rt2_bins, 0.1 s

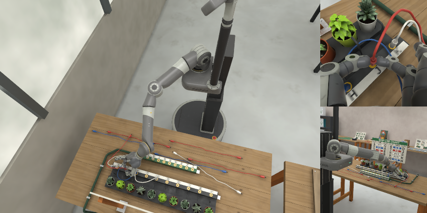R 457 785 66, 56 49 -67, 67 -75 0, 7, tips 0 -18 157, 30 96 176, 0 13 159, -30 95 177. Base. Camera -3 1033 1547, 19 -47 -86, -97 -23 -9

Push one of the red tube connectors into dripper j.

0 128 128 126 128 128 128 255 128 128 128 128 128 128 128 128 128 128 128 128 128 128 128
